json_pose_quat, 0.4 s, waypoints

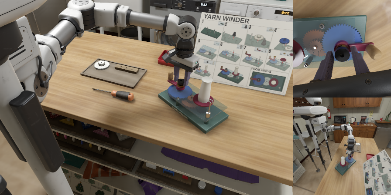R 695 -289 919, 0 1 -100, 34 94 1, 36. Base. Camera -60 -451 1470, 71 29 -64, 37 -93 -1
{"arm": {"position": [0.695, -0.289, 0.919], "rotation": [0.001, 0.174, 0.985, 0.003], "gripper": 0.036}, "base": [0.000, 0.000, 0.000]}

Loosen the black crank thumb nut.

{"arm": {"gripper": 0.020}}
